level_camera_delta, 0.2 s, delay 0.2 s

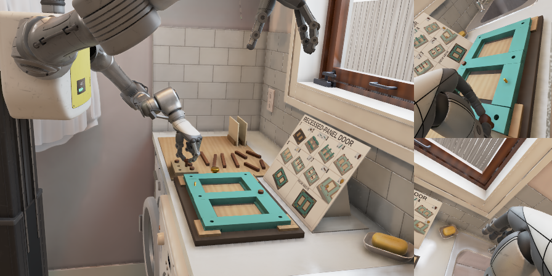R 157 32 841, 0 100 0, 100 0 -5, 104, tips 9 -10 133, 25 112 135, 7 113 135, -11 113 131. L -50 465 1285, 0 100 0, -83 0 55, 4, tips 18 -37 122, 18 -66 123, 7 -48 68, -11 -46 61. Base. Camera 560, 1 28 96, 100 -5 0

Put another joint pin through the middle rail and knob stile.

R499500500500500500500 L528500407500500500496t501495499i500505498m500500500r500500500
